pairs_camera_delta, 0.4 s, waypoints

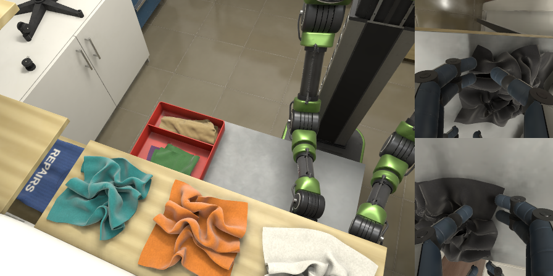R 274 398 1054, 0 68 73, 41 -67 62, 29, tips 0 -24 145, 12 23 147, -12 23 147. L 408 463 1007, -6 67 74, -38 67 -64, 18, tips 0 17 144, 12 -18 145, -12 -17 146. Base. Camera 1183, -8 -48 -88

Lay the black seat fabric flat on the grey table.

R: position x=-5 y=+24 z=+10 rotation rx=+6.7 ry=+2.3 rz=-1.8 grip=+1 thumb thumb_x=+0 thumb_y=-1 thumb_z=+0 index index_x=+0 index_y=+0 index_z=+0 middle middle_x=+0 middle_y=+0 middle_z=+0 | L: position x=-6 y=+20 z=+12 rotation rx=+6.4 ry=+2.2 rz=-1.5 grip=+7 thumb thumb_x=+0 thumb_y=+4 thumb_z=+1 index index_x=+0 index_y=-3 index_z=+1 middle middle_x=+0 middle_y=-3 middle_z=+1 | base forward=+0 left=+0 turn_left=+0.0
